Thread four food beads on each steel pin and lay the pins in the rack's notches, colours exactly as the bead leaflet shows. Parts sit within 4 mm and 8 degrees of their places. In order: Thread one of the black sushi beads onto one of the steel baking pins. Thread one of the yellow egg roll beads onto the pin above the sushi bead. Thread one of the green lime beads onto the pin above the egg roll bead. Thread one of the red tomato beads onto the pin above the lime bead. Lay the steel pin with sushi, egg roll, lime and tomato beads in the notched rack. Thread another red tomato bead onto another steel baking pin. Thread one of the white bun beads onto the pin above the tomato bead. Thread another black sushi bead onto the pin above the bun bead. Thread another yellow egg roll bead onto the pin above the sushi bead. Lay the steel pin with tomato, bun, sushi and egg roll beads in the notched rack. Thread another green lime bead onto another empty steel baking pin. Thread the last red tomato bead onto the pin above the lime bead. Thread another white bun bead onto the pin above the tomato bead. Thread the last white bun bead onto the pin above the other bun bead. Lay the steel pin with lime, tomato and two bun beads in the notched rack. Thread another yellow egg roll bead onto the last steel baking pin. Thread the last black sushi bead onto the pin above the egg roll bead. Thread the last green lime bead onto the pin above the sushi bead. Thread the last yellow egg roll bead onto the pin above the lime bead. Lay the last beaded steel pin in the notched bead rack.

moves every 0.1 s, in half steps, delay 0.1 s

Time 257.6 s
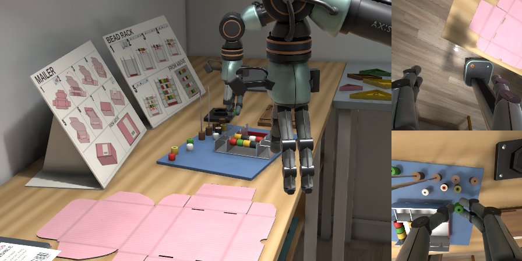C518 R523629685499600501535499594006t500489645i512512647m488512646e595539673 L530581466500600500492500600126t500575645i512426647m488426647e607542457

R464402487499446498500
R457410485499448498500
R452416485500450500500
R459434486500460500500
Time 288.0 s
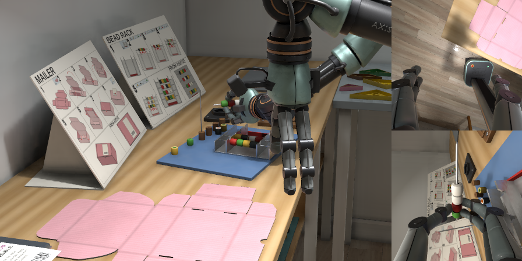C518 R521620672462523590510597479011t500485645i512514646m488513647e606557625 L530581466500600500492500600126t500575645i512426647m488426647e607542457

R510494492456562500500
R509496495457560504500
R507496496457560510500
R508494497458560514500
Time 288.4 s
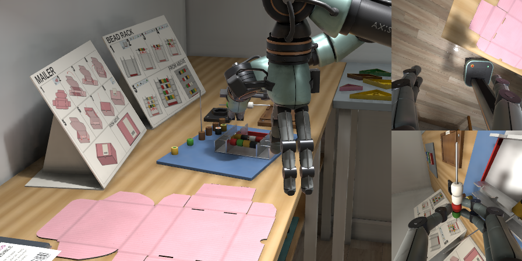C518 R524620670502552585491585448011t500485645i512514646m488513647e597557624 L530581465500600500492500600126t500575645i512426647m488426647e607542457

R508494499460558518500
R509494501462558524500
R510494503465560527500
R510496505468560530500
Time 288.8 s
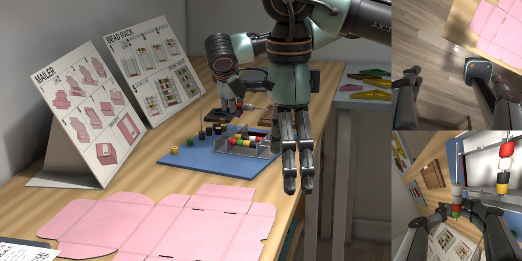C518 R525619668522574564459566437011t500485645i512514646m488513647e590556634 L530581466500600500492500600126t500575645i512426647m488426647e607542457

R510496503471560533500
R511496502474560536500
R513498502478562539500
R515498501484562539500
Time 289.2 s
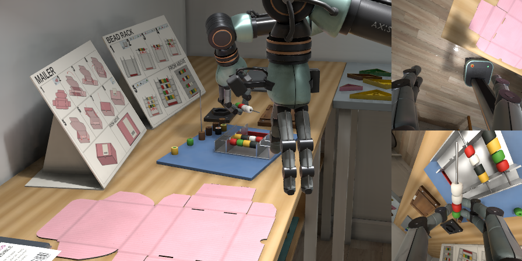C518 R527619667522592532417535456011t500485645i512514646m488513647e592552649 L530581466501600500492500600126t500575645i512426647m488426647e607542457

R515498499488560540500
R514498497493560541500
R515500495495562540500
R516500492500564538500
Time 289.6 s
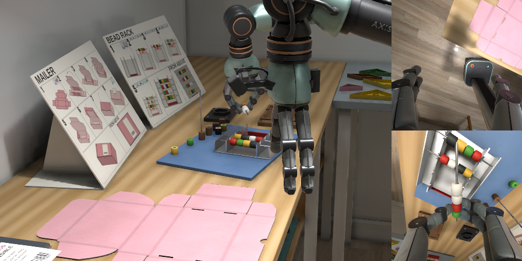C518 R530619666504598519400505497011t500485645i512514646m488513647e603546662 L530581466500600500492500600126t500575645i512426647m488426647e607542457

R516500490506566536500
R517500488508568531500
R519502487508570525500
R516502486508572518500
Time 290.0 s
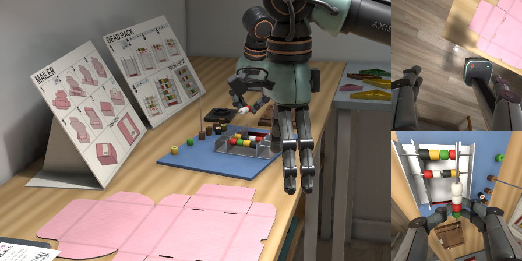C518 R533620664490597524413480545011t500485645i512514646m488513647e614544663 L530581466500600500492500600126t500575645i512426647m488426647e607542457

R518504485508572510500
R518504485501572502500
R517504488494572496500
R515504489487572492500
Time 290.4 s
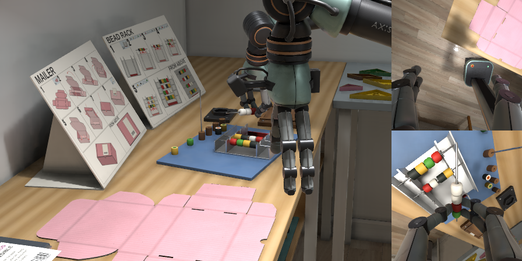C518 R536621661498595531444474578011t500485645i512514646m488513647e614549654 L530581466500600500492500600126t500575645i512426647m488426647e607542457

R515506489480570492500
R516506490475568494500
R516508492469568496500
R513510494468566498500
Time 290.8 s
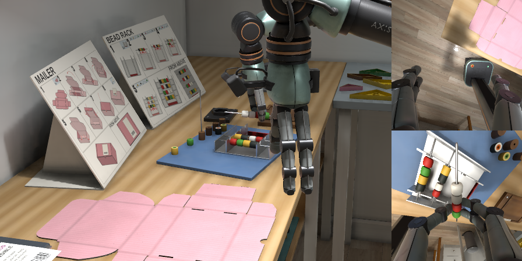C518 R540623658517598510496491599011t500485645i512514646m488513647e608548658 L530581466500600500492500600126t500575645i512426647m488426647e607542457

R513514494470564498500
R509516495474552498500
R505518496482536498500
R503512497491518499500
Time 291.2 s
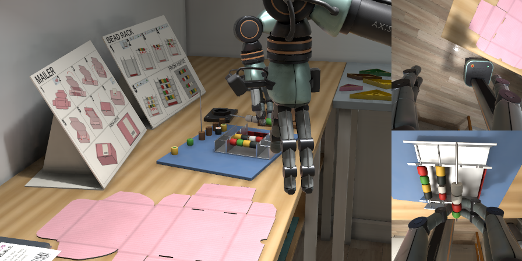C518 R542626656517597482538510592011t500485645i512514646m488513647e606542668 L530581466500600500492500600126t500575645i512426647m488426647e607542457

R501502497
R502498499500500500500
R502498499500500500500
R503500501499500498500t500507498i500495499
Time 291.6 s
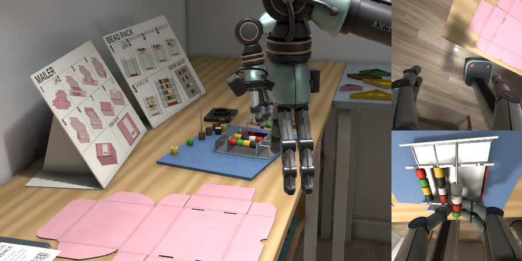C518 R542627655517596479543512590011t500485645i512514646m488513647e606542669 L530581466500600500492500600126t500575645i512426647m488426647e607542457

R501508504492494488500t500505498i500496499m500495498
R498514505483490476500t500504499
R494514502484492472500i500497499m500496499
R496512501487496475500t500503499m500497499
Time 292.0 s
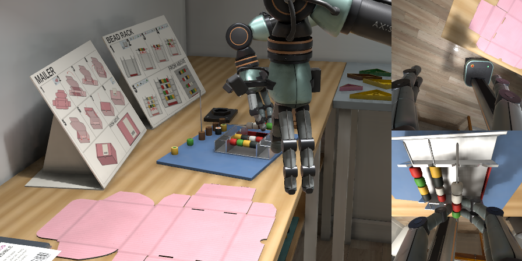C518 R542629656529592473541514590012t500485645i512515647m488513646e600544666 L530581466500600500492500600126t500575645i512426647m488426647e607542457

R498508501492498484500t500502499i500498499m500498499
R499504503495500491500
R495502504499500496500
R491502505t500503499
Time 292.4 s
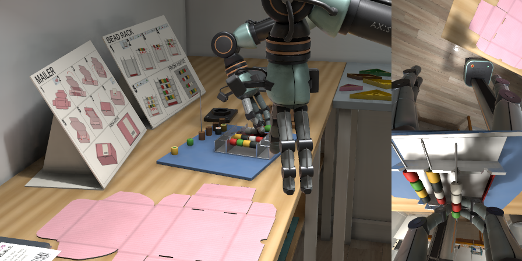C518 R541631656539586468541515590013t500484645i512515646m488514646e589546661 L530581466500600500492500600126t500575645i512426647m488426647e607542457

R489502506
R491502505
R493504504504500507500
R494506502506500511500
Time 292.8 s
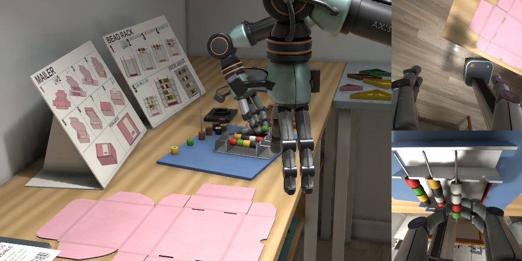C518 R538632657539586468541515590013t500484645i512515646m488514646e585546660 L530581466500600500492500600126t500575645i512426647m488426647e607542457

R499504503503500509500
hold
hold
hold
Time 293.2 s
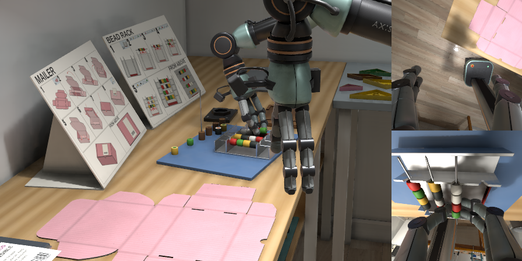C518 R538633658534589470540515590013t500484645i512515646m488514646e588546661 L530581466500600500492500600126t500575645i512426647m488426647e607542457

R504504499508500512500t500505498i500497499
R508508497514502523500t500508497i500495498m500495498
R511508496513502525500t500509497i500494498m500494498
R509506497509500520500t500506498i500495499m500495499
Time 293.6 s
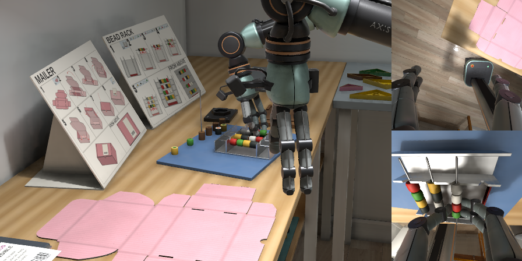C518 R538634658527593475540513591012t500485645i512515646m488514646e594546662 L530581466501600500492500600126t500575645i512426647m488426647e607542457

R506504498504500511500t500502500i500499500m500499500
R502502499502500506500t500499500i500501500m500501500
Rt500497500i500503500m500502500
Rm500503500
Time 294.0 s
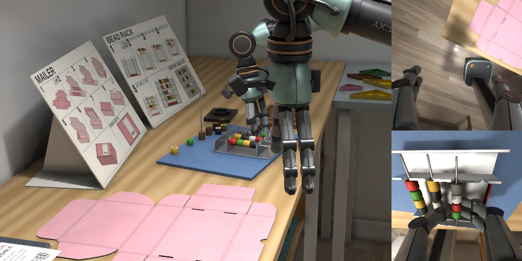C518 R539636657517596479538513591014t500484646i512516647m488514647e600546663 L530581466500600500492500600126t500575645i512426647m488426647e607542457

hold
hold
Rm500501500
Rt500499500m500501500
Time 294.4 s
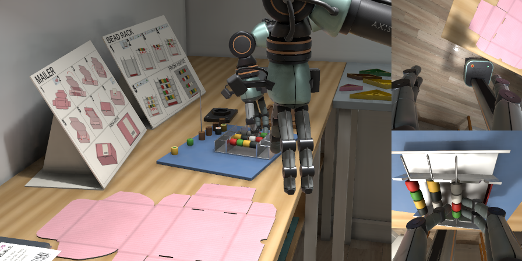C518 R539636657517596479538513591018t500482645i512517647m488517647e601546663 L530581466500600500492500600126t500575645i512426647m488426647e607542457

hold
R500496500t500498500i500502500m500502500
R496476499m500502500
R487452498501496502500
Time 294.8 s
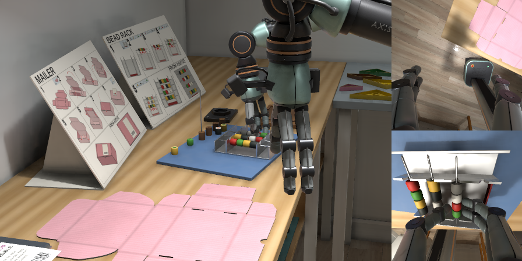C518 R538635657517596479538513591021t500480645i512518647m488518647e600546663 L530581466500600500492500600126t500575645i512426647m488426647e607542457

R458454489503480503500t500499500
R428472480506460506500
R411486473508450510500
R406490473508446510500
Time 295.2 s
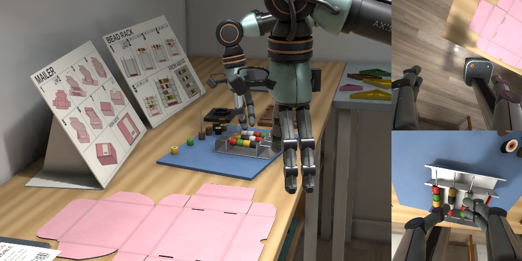C518 R530628655517597484524512596023t500479645i512519647m488519647e595547661 L531581466500600500492500600126t500575645i512426647m488426647e607542457

R411492473508446510500
R411492475506446513500
R414494477505446515500
R412496477503446514500
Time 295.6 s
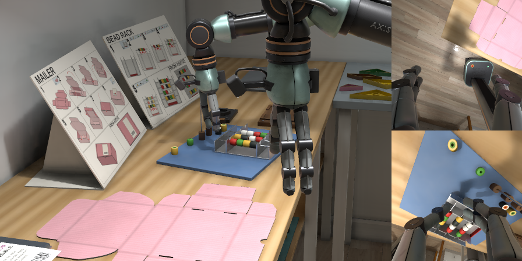C518 R509626650514599495483507598023t500479645i512519647m488519647e579550649 L530581466501600500492500600126t500575645i512426647m488426647e607542457

R412502477501448515500
R414510477501450515500
R437520481500458513500
R463526490499468509500
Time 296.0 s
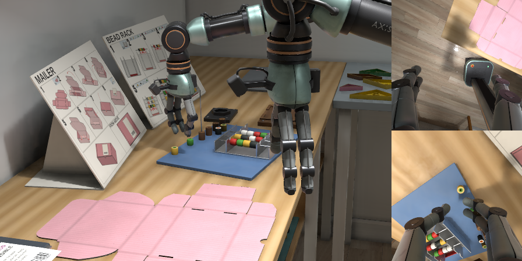C518 R487628644503600500443502582023t500479645i512519647m488519647e563546639 L530581466500600500492500600126t500575645i512426647m488426647e607542457

R484520497500480506500
hold
R504498501
hold
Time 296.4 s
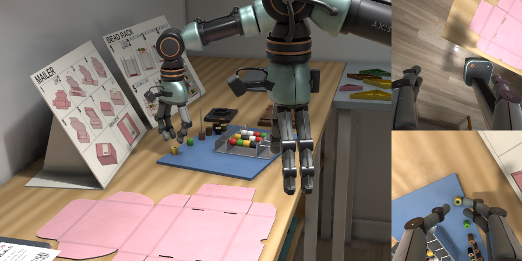C518 R484631644500600500433500574023t500479645i512519647m488519647e558544637 L530581466500600500492500600126t500575645i512426647m488426647e607542457

R502500499
R500520500500496500500
R502542499498490501500t500503500i500496500m500496500
R504542501498490501500t500505500i500495500m500494500
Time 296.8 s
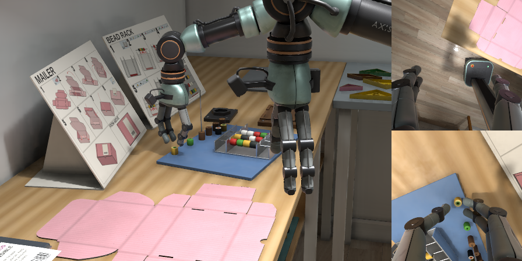C518 R484635644500600500432500573023t500479645i512519647m488519647e557544636 L530581466500600500492500600126t500575645i512426647m488426647e607542457

R503526501500496500500t500505500i500495500
Rt500505500i500495500m500494500
R502502499t500505500i500495500m500494500
R503498501t500505500i500494500m500494500
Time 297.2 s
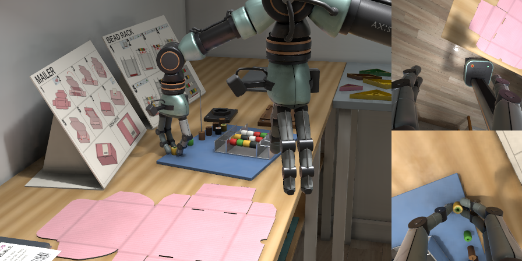C518 R484640643500600500429500571012t500484646i512514647m488514647e552540635 L530581466500600500492500600126t500575645i512426647m488426647e607542457

Rt500500499i500494500m500499500
Rt500503498i500497498m500497498
R504498501t500507497i500496497m500494497
R505482502t500508497
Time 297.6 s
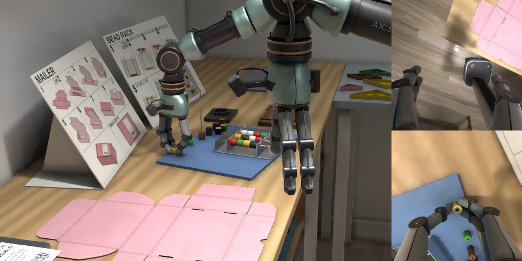C518 R484640643500600500429500571009t500485645i512511647m488511647e552540635 L530581466500600500492500600126t500575645i512426647m488426647e607542457

R504462507500498500500m500496498
R509450514500482500500i500497499m500495498
R513450519500462500500t500507498i500496499m500494498
R514452523500450500500t500508497m500493497
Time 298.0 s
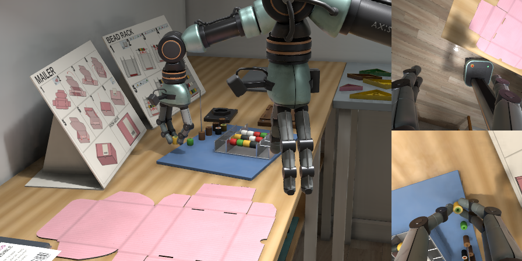C518 R485632645500600500423500564007t500487645i512511646m488511647e558544637 L530581466500600500492500600126t500575645i512426647m488426647e607542457

R515452526500446500500i500495498
R515454526498448501500m500492497
R516456528498448501500
R518458528500448500500
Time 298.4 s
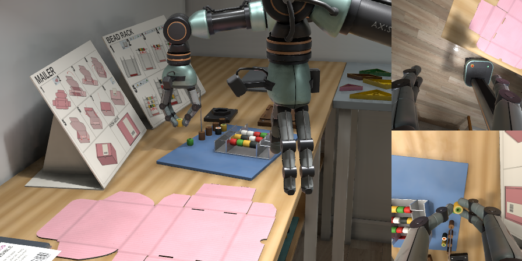C518 R488622651499600500404500529006t500487645i512510646m488511647e565546644 L530581466500600500492500600126t500575645i512426647m488426647e607542457

R519458530500448500500
R517458530500448500500
R517458532499448498500
R519458531499448498500
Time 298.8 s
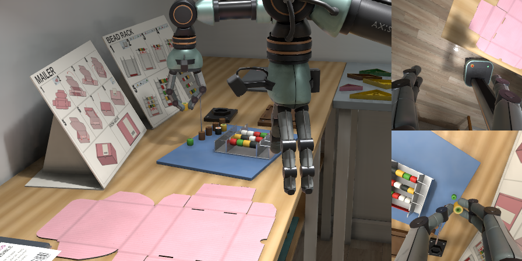C518 R491613657499600500401499490006t500487645i512510646m488511647e570546651 L530581466500600500492500600126t500575645i512426647m488426647e607542457

R519460531500448500500
R520460533500448500500
R520462533500448500500
R520462533500448500500
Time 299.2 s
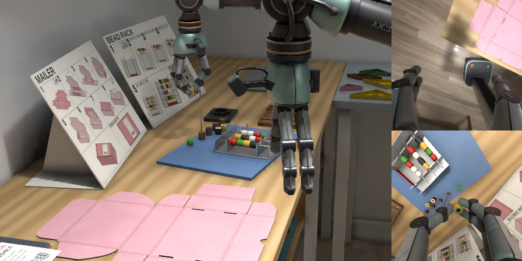C518 R495606663500600500410500457007t500487645i512511646m488511647e574544659 L530581466500600500492500600126t500575645i512426647m488426647e607542457

R520464535500448500500
R519474531500454500500
R515486526500462500500
R510494516500476500500
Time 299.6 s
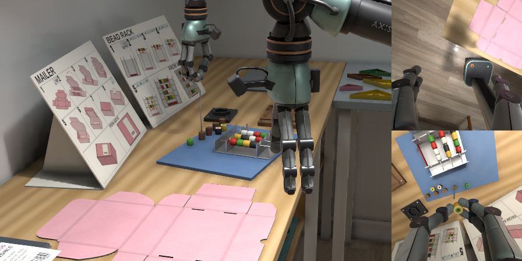C518 R499599671500600500435500424007t500487645i512511646m488511647e579539668 L530581466500600500492500600126t500575645i512426647m488426647e607542457

hold
hold
hold
hold
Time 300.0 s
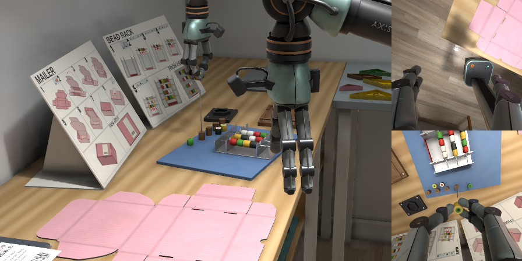C518 R500598673500600500441500420007t500487645i512511646m488511647e579538670 L530581466500600500492500600126t500575645i512426647m488426647e607542457

hold
R504498499
hold
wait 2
R507518496
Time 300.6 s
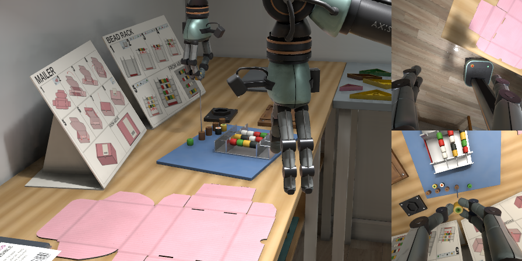C518 R500598672500600500440500420007t500487645i512511646m488511647e580538670 L530581466500600500492500600126t500575645i512426647m488426647e607542457

R510536492500498500500
R509532495
R504518499
R502514499
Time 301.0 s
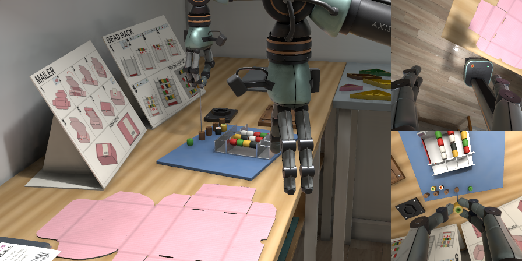C518 R501604672500600500441500419007t500487645i512511646m488511647e580540668 L530581466500600500492500600126t500575645i512426647m488426647e607542457

R500520500
R503538501
R504558501
R504570499
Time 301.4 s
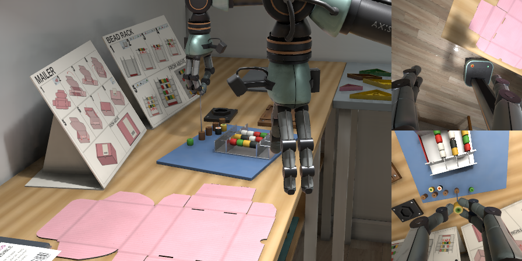C518 R501610672500600500441500419007t500487645i512511646m488511647e580542665 L530581466500600500492500600126t500575645i512426647m488426647e607542457

R504568499t500506498i500497499m500494498
R504560501t500502499i500499500m500498499
R504544501t500499500i500501500m500501500
R503524501t500498500i500502500m500502500
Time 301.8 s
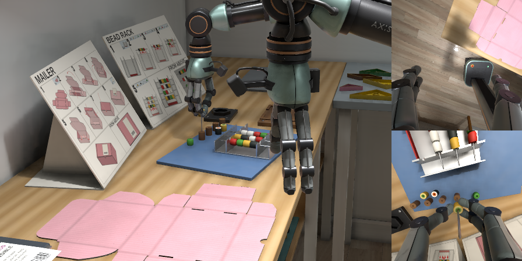C518 R501623671500600500441500419007t500487645i512511646m488511647e577544659 L530581466500600500492500600126t500575645i512426647m488426647e607542457

Rt500497500i500503500m500503500
Rt500496500i500504500m500504500
Rt500496500i500505500m500505500
hold
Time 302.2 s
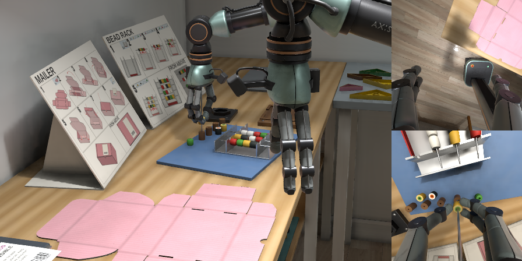C518 R501628672500600500441500419012t500484645i512513646m488514647e576545658 L530581466500600500492500600126t500575645i512426647m488426647e607542457

hold
hold
Ri500501500
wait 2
R503464501
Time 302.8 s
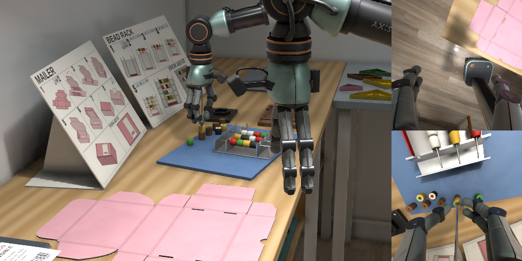C518 R501628672500600500441500419020t500481645i512518646m488518647e576545658 L530581466500600500492500600126t500575645i512426647m488426647e607542457

R501428502
R501402502
R504394501
R507400502499492498500
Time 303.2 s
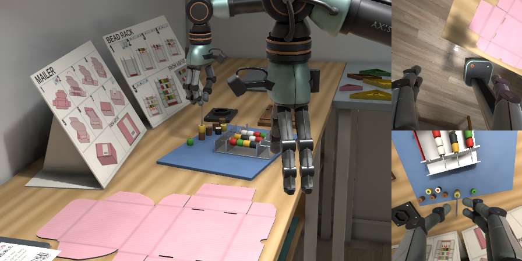C518 R501612672499600500441500419021t500481645i512518646m488518647e580543664 L530581466500600500492500600126t500575645i512426647m488426647e607542457

R510414503499482498500
R525450511497466499500
R536484517498450501500
R535514522500444500500
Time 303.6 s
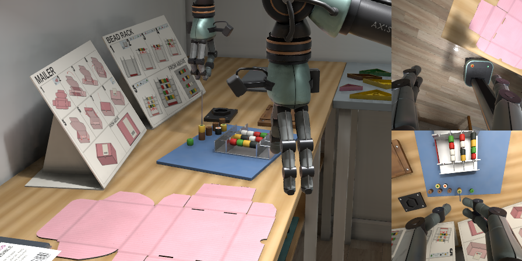C518 R505598673500600500457500409021t500481645i512518646m488518647e583537673 L530581466501600500492500600126t500575645i512426647m488426647e607542457

R529536522500444500500
R521548518500442500500
R515550514500442500500
R513552513500444500500
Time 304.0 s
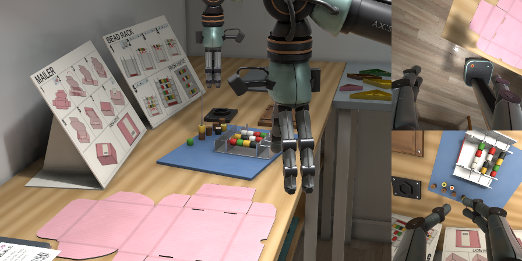C518 R510606678500600500500500400021t500481645i512518646m488518647e589535676 L530581466500600500492500600126t500575645i512426647m488426647e607542457

R511552513500444500500
R508552512500442500500
R506554513501440502500
R503554509501442502500
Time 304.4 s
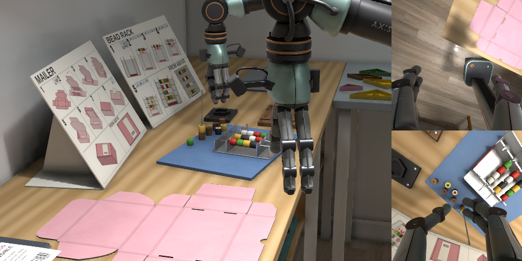C518 R512618681501600499541499409021t500481645i512518646m488518647e588539672 L530581466500600500492500600126t500575645i512426647m488426647e607542457

R503554508501444502500
R502548506501448502500
R501538504500456500500
R503522503502474499500
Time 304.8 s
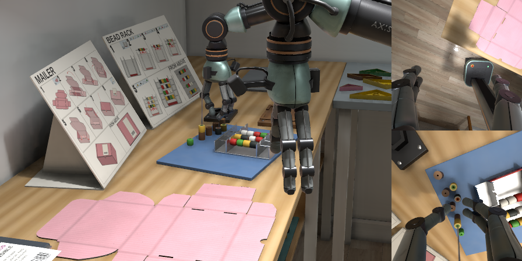C518 R512629682500600499574499432021t500481645i512518646m488518647e585542667 L530581466500600500492500600126t500575645i512426647m488426647e607542457

hold
hold
hold
R500522500501506502500
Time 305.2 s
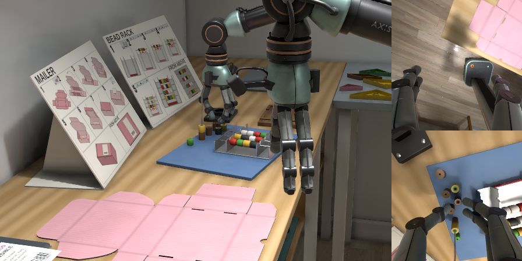C518 R512631682500600500579500438021t500481645i512518646m488518647e584543665 L530581466500600500492500600126t500575645i512426647m488426647e607542457

R499546498501510502500t500504500i500496500m500495500
R501542497t500505500m500494500
R501524497t500505500i500496500
R502510499t500505500i500495500m500494500
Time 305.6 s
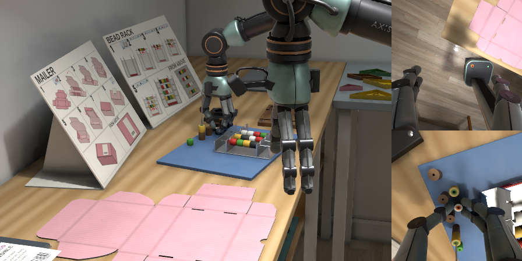C518 R512638682500600500576500435015t500483645i512516646m488515647e580544662 L530581466500600500492500600126t500575645i512426647m488426647e607542457

Rt500505500m500494500
Rt500499500i500498500m500499499
R503494501t500503498i500498499m500497498
R501468502t500507497i500496498m500495497
